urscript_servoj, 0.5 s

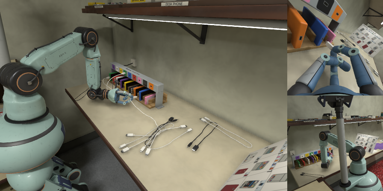R joints -21 58 119 71 -92 89, 483 -54 54, 64 -77 -3, -77 -64 6, 11, tips 0 29 102, 5 -2 141, -5 -2 141. Torso joints 287. Base. Camera 2 -806 536, 54 70 -46, 80 -60 1
servoj([-0.3597, 1.0148, 2.0736, 1.2345, -1.6035, 1.5521])
rq_move(236)
set_thumb([0.000, 0.029, 0.102])
set_index([0.005, -0.002, 0.141])
set_middle([-0.005, -0.002, 0.141])
set_torso([0.287])
set_base([0.000, 0.000, 0.0000])

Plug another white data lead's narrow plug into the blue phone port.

servoj([-0.3547, 1.0165, 2.0236, 1.2411, -1.5846, 1.5046])
rq_move(229)
set_index([-0.007, -0.004, 0.134])
set_middle([0.008, -0.005, 0.133])
set_base([0.000, 0.000, -0.0002])
